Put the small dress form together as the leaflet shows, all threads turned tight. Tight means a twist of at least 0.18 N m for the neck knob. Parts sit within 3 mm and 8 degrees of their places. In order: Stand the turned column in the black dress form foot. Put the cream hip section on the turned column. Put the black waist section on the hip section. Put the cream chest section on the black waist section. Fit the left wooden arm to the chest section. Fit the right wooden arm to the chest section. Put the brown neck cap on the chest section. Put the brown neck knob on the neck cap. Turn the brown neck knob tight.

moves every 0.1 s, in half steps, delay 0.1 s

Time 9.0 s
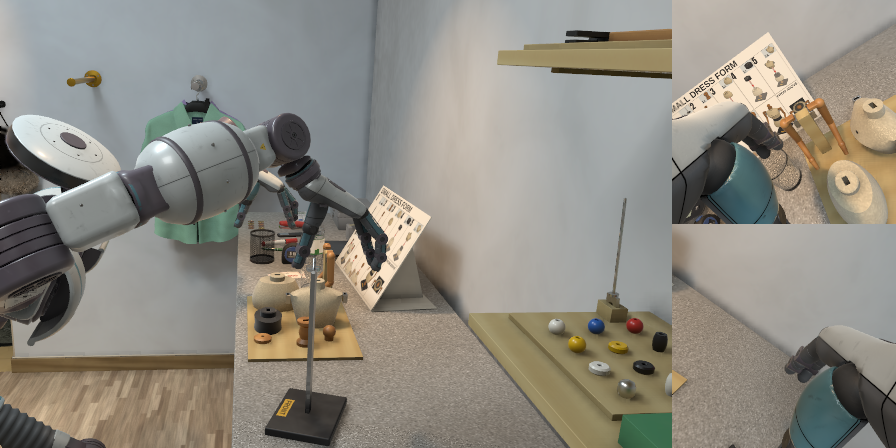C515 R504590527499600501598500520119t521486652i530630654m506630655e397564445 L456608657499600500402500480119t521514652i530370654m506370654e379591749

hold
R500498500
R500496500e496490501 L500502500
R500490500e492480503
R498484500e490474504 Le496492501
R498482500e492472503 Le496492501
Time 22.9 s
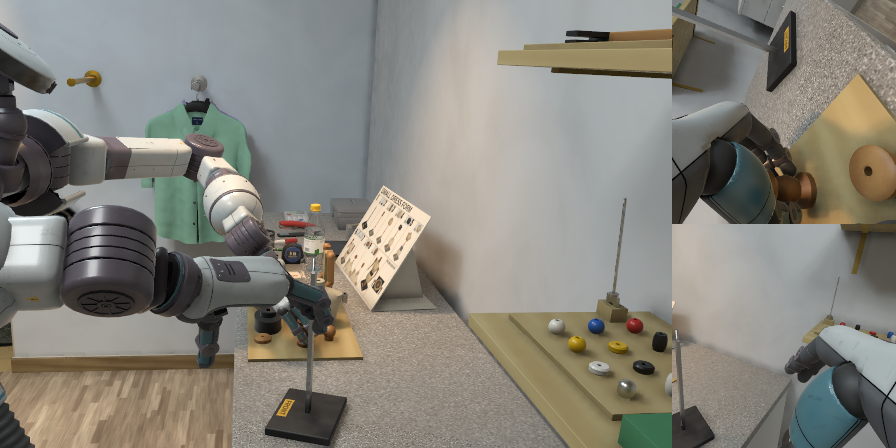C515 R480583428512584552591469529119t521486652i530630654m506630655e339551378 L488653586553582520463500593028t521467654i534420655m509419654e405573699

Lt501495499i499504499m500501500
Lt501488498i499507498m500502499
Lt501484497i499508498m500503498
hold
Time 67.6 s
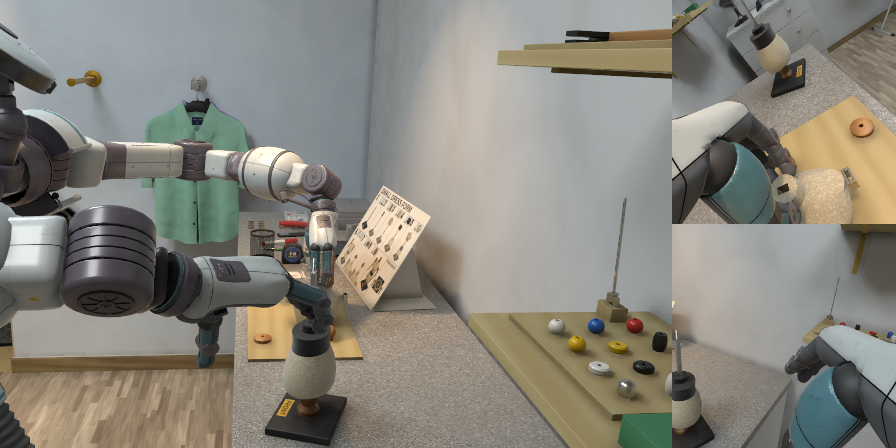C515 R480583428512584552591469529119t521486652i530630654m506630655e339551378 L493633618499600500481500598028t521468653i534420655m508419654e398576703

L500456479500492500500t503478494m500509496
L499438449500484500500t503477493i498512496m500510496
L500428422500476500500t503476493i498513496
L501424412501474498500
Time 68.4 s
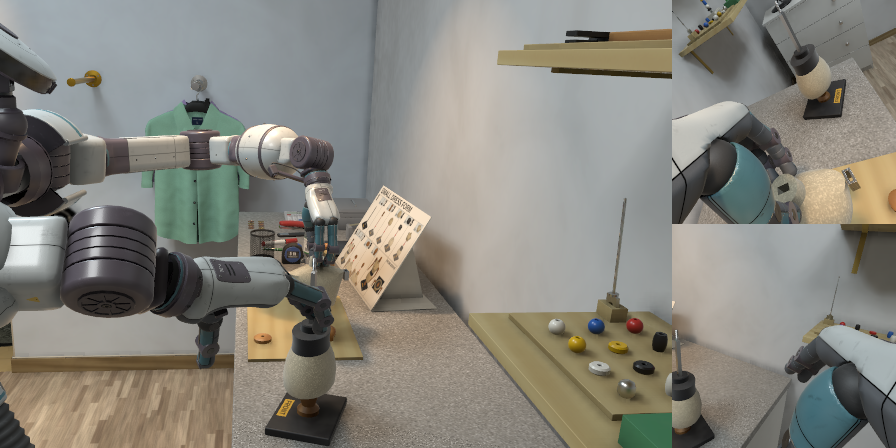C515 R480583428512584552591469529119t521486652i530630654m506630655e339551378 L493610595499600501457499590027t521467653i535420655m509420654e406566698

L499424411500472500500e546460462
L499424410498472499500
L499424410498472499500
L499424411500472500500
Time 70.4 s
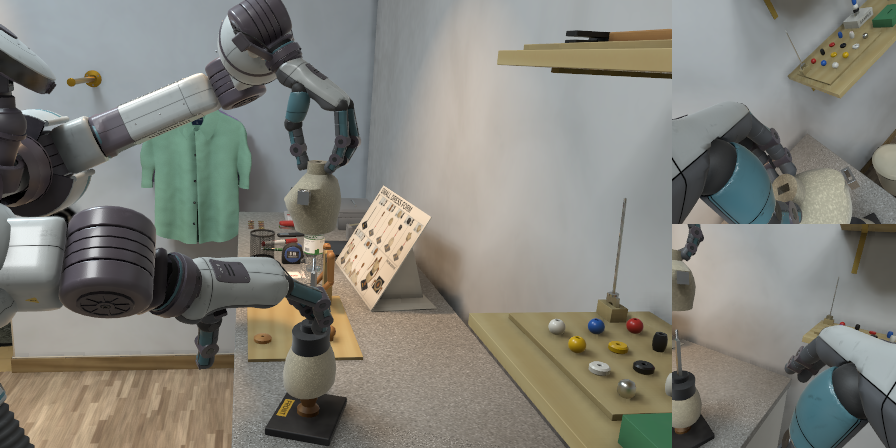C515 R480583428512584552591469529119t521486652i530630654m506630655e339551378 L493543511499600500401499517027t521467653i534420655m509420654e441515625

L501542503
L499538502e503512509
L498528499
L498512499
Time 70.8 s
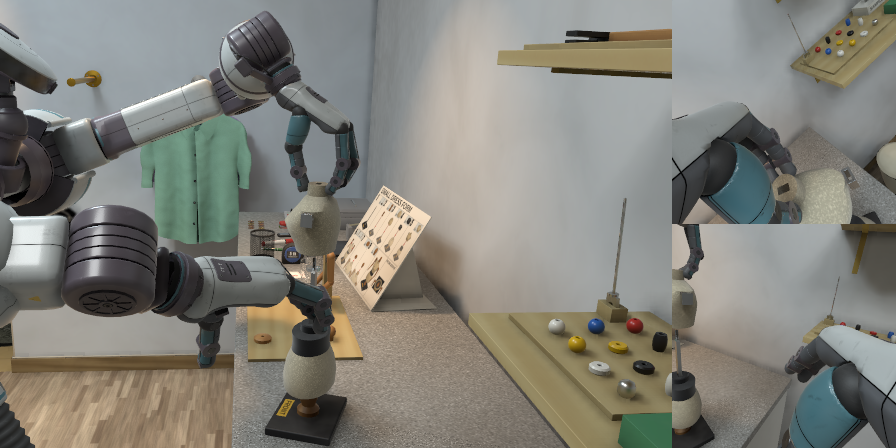C515 R480583428512584552591469529119t521486652i530630654m506630655e339551378 L494552511499600500401499513027t521467653i534420655m509420654e443518626

hold
hold
hold
L500510500
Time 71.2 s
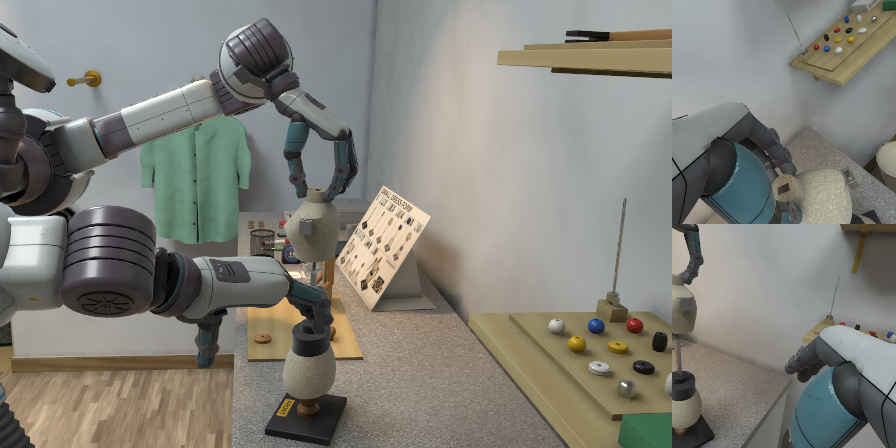C515 R480583428512584552591469529119t521486652i530630654m506630655e339550378 L494554511499600500401499513027t521467653i534420655m509420654e443518626

L498522499
L500532500502500501500
L500534500
L500536500
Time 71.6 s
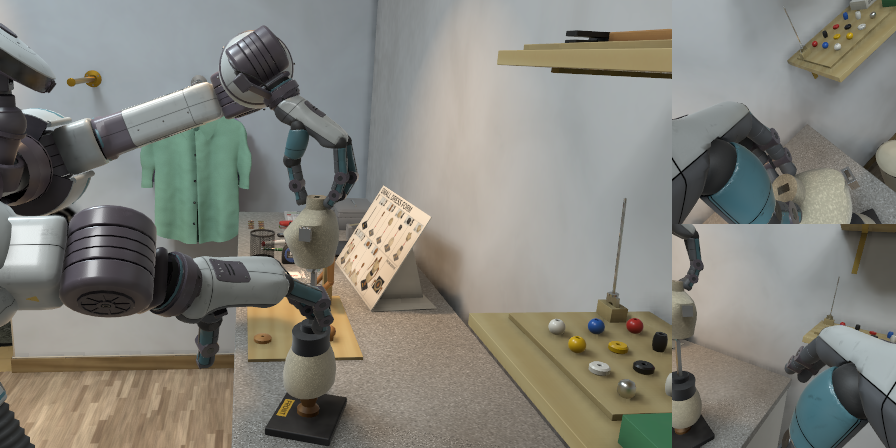C515 R480583428512584552591469529119t521486652i530630654m506630655e339550378 L494558511499600501401499513027t521467653i534420655m509420654e444520626

L500538500
L500538500e504514508
L500544500e504516508
L498558499e507528511
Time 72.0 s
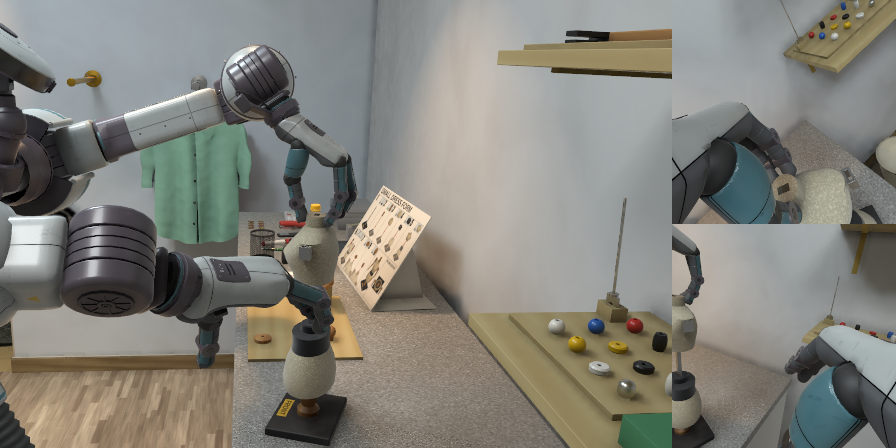C515 R480583428512584552591469529119t521486652i530630654m506630655e339551378 L494566511499600501401499513027t521467653i534420655m509420654e445524627

L500570500e508530507
L500576500
L500570500
L500550500
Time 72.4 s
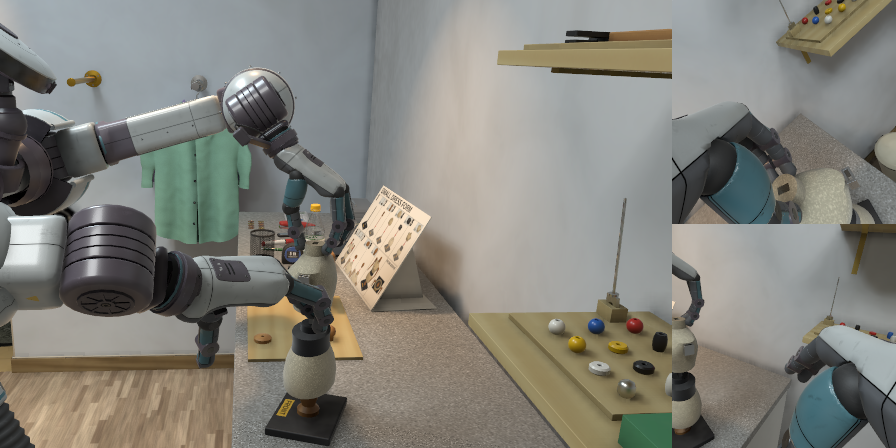C515 R480583428512584552591469529119t521486652i530630654m506630655e339551378 L494579511499600501401499513027t521467653i534420655m509420654e447530628

L499532502
L499524502
L500522500
hold
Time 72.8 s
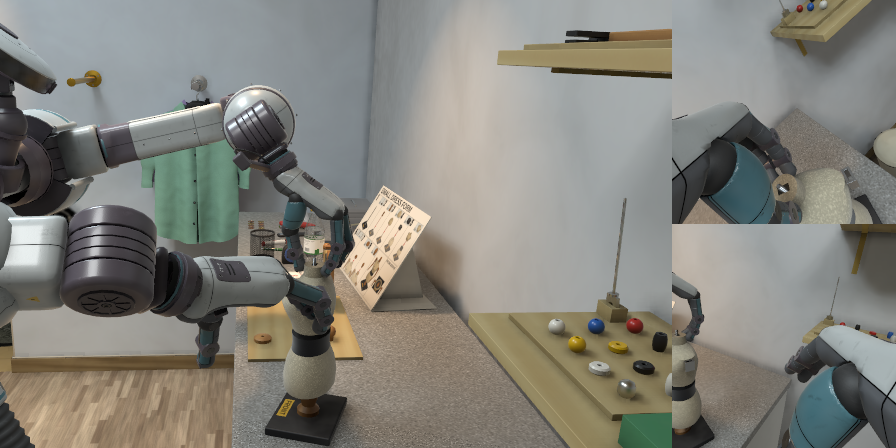C515 R480583428512584552591469529119t521486652i530630654m506630655e339551378 L494588511499600501401499513027t521468653i534420655m509420654e448535629

L500502500
L500500500
hold
Lt502482495i498510497m500507498
Lt501494499i499504499m500502499
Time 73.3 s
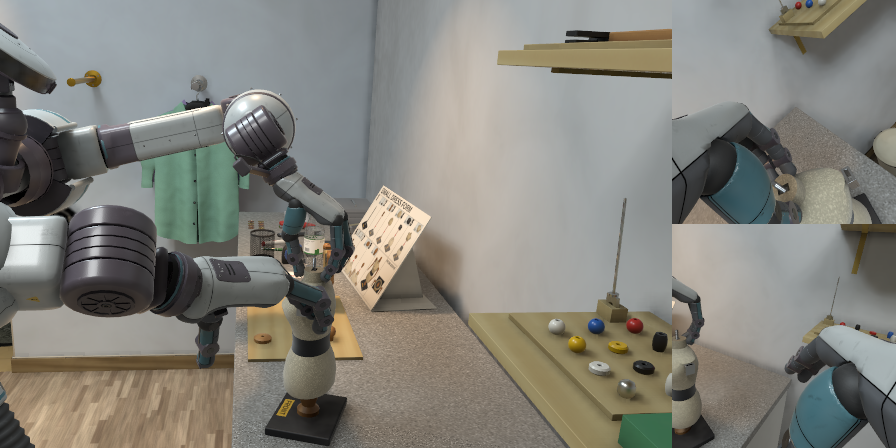C515 R480583428512584552591469529119t521486652i530630654m506630655e339551378 L494589511499600501401499513029t521468654i534419655m509419654e448536629

Lt500501500i500499500m500499500
hold
Li500499500m500499500
Lt500501500i500499500m500499500
Lt500503500i500497500m500497500
Lt500504500i500494500m500495500
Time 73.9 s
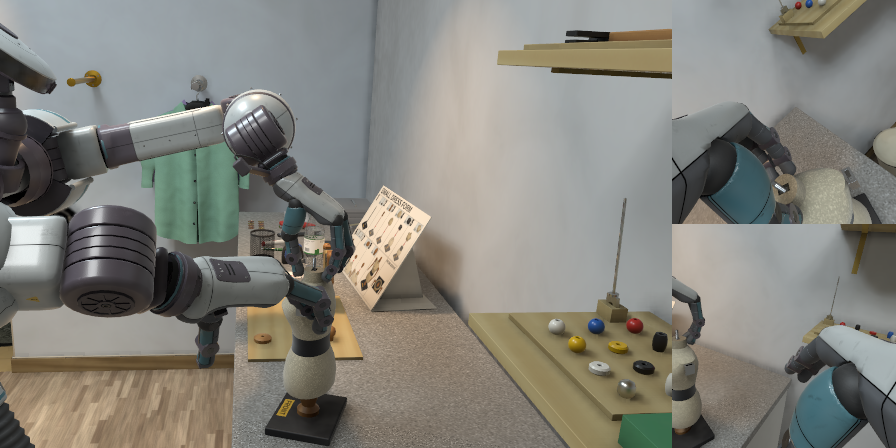C515 R480583428512584552591469529119t521486652i530630654m506630655e339551378 L494589511499600501401499513032t521470654i534417655m509418654e448536629

Lt500502500i500495500
Lt500500499i500498500
Lt500498500
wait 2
L500492500t500503500i500496500m500496500
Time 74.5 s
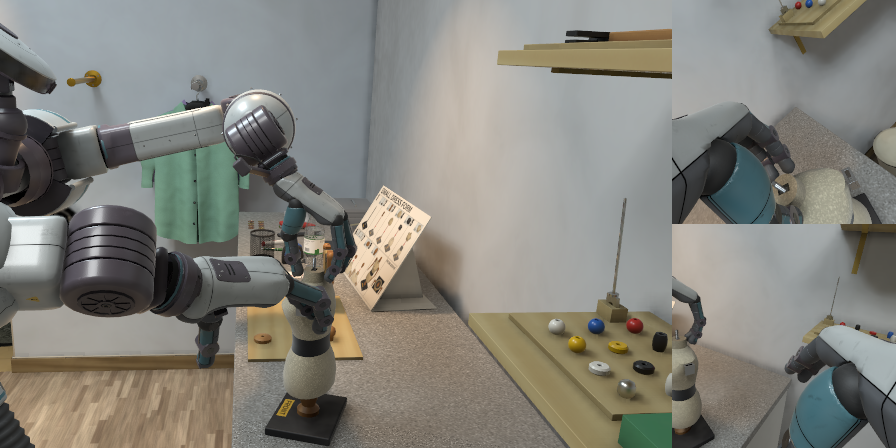C515 R480583428512584552591469529119t521486652i530630654m506630655e339551378 L494589511499600501401499513038t521471653i534413655m509413654e448536629

L500478500t500500499i499500500m500500501e495482503
L500458506m500501500
L500448519t500499500i500502500m500502500
L503470556
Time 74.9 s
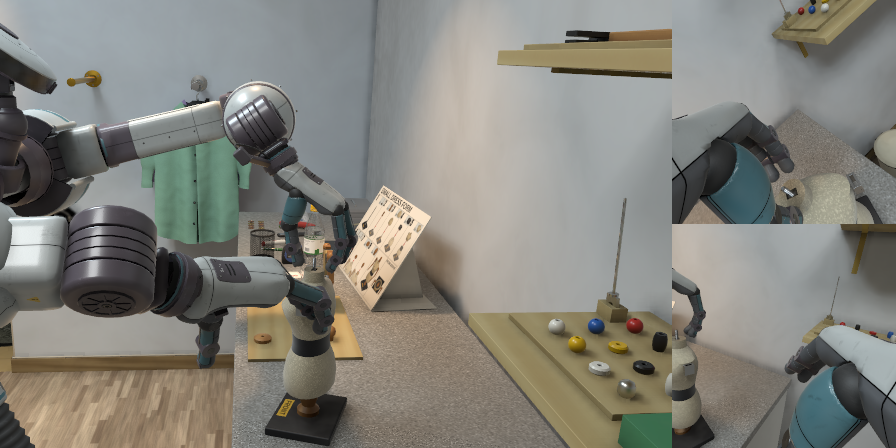C515 R480583428512584552591469529119t521486652i530630654m506630655e339551378 L494584512499600501401499513038t521471653i533412655m509412655e447533629

L506500592e478510583
L510522614e469516604
L509522618e465522604
L508522614e462526601
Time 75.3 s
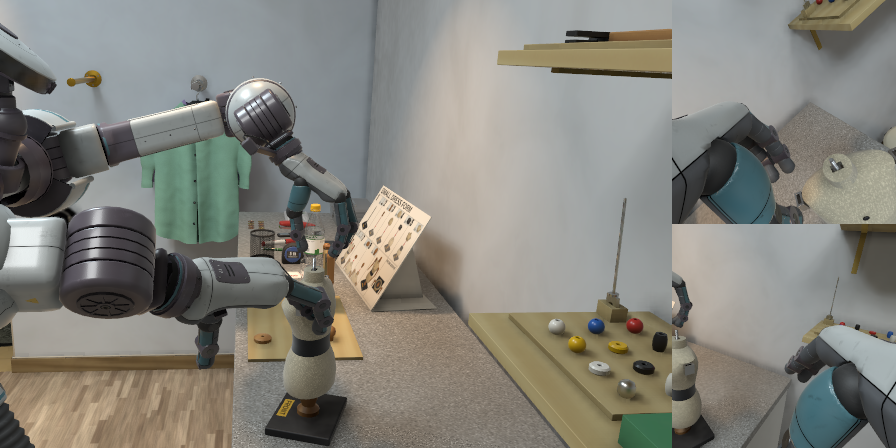C515 R480583428512584552591469529119t521486652i530630654m506630655e339551378 L495584530499600501401499513038t521472653i534413655m509413655e443534644

L507524611e456524597
L507524609e451522596
L507520611e448526591
L508526614500498500500e445528587
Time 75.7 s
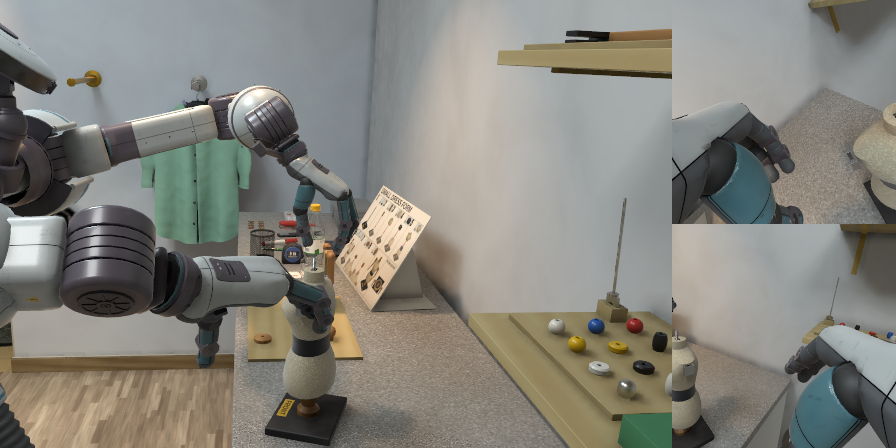C515 R480583428512584552591469529119t521486652i530630654m506630655e338551378 L497588554500600501401499513038t521472653i534413655m509413655e434539664

L508526614e442530584
L509522612e437522581
L507522611
L507524611
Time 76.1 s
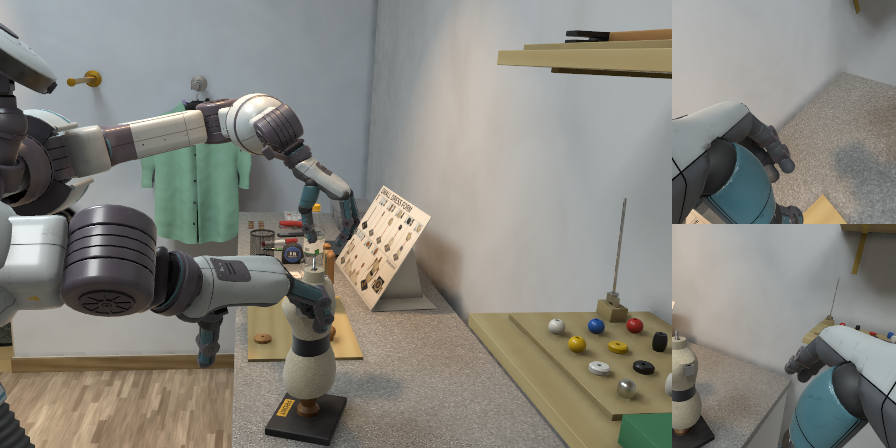C515 R480583428512584552591469529119t521486652i530630654m506630655e339551378 L498593577500600500401500512038t521472653i534413655m509413655e422544682

L509524612
L509522612e433520558
L508524614e429520557
L508522614e431522552
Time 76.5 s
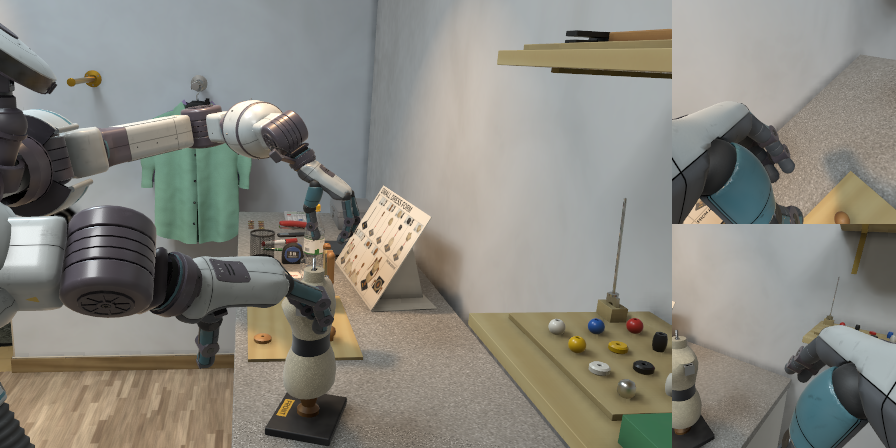C515 R480583428512584552591469529119t521486652i530630654m506630655e338551378 L500598600499600501401499512038t521472653i534413655m509413655e408550696

L507522611500498500500e433518546
L506524607
L508520599
L507520590
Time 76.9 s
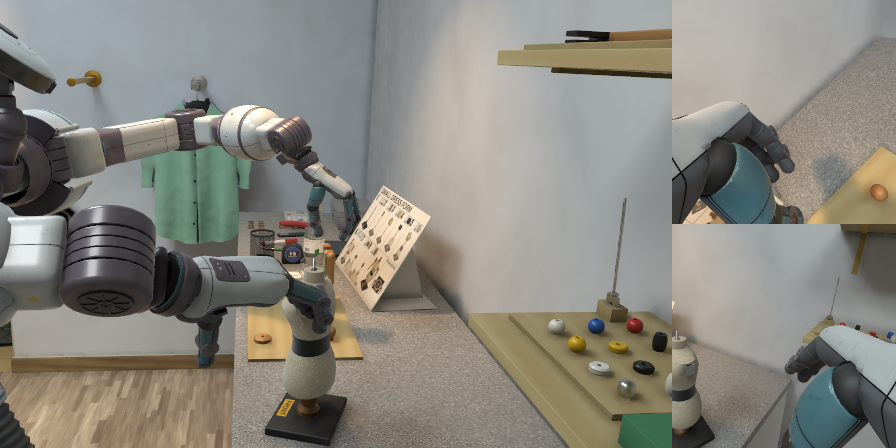C515 R480583428512584552591469529119t521486652i530630654m506630655e339551378 L501603623499600500401499512038t521472653i534413655m509413655e394554706

L506518580
L505526563
L503534545
L501540523
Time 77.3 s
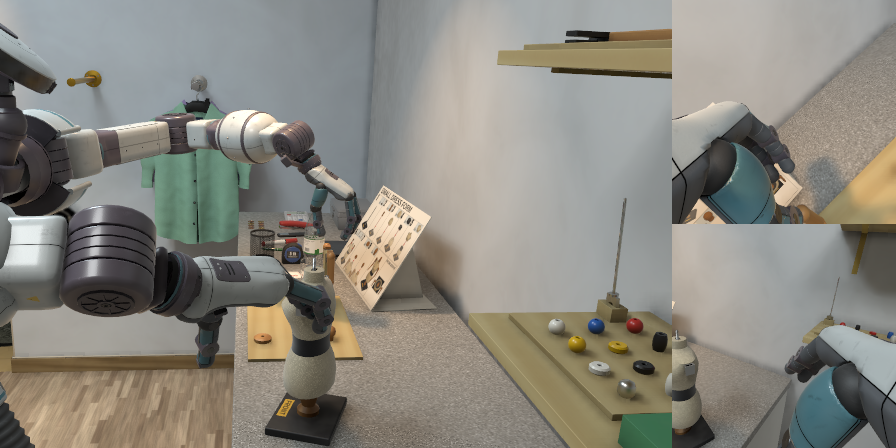C515 R480583428512584552591469529119t521486652i530630654m506630655e339551378 L502608638499600500401499512038t521472653i534413655m509413655e385558711

L501538509
L502524501e500498500
hold
hold
